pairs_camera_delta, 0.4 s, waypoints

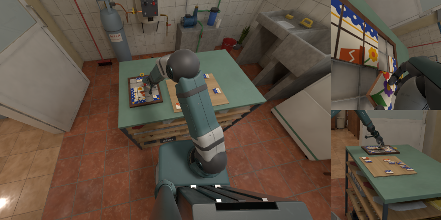R -119 -201 895, 23 15 96, -84 -47 27, 28, tips 17 18 108, 16 78 108, 7 44 66. Base. Camera 723, 0 -50 -87

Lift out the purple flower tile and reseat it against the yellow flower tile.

position x=+74 y=-10 z=+5 rotation rx=-0.7 ry=+3.2 rz=+7.0 grip=-15 thumb thumb_x=+1 thumb_y=+20 thumb_z=-8 index index_x=+4 index_y=-21 index_z=-9 middle middle_x=+0 middle_y=+0 middle_z=+0 | base forward=+0 left=+0 turn_left=+0.0
